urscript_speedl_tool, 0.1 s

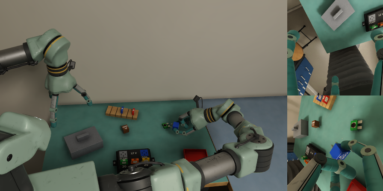R 190 812 750, -75 63 23, 61 78 -16, 33, tips 0 29 102, 19 11 147, -20 11 147. L -232 610 624, 0 100 0, 95 0 30, 142, tips 0 82 147, 71 -41 147, -71 -41 147. Camera 903, 4 66 75, 100 -6 0

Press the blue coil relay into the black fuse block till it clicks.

speedl(in_tool([0.000, -0.007, -0.010, -0.49, -0.06, -0.20]), a=5) # right
rq_move(222) # right
set_thumb([0.000, 0.000, 0.000]) # right
set_index([0.000, 0.000, 0.000]) # right
set_middle([0.000, 0.000, 0.000]) # right
speedl(in_tool([0.000, 0.000, 0.000, 0.00, 0.00, 0.00]), a=5) # left
rq_move(0) # left
set_thumb([0.000, 0.000, 0.000]) # left
set_index([0.000, 0.000, 0.000]) # left
set_middle([0.000, 0.000, 0.000]) # left
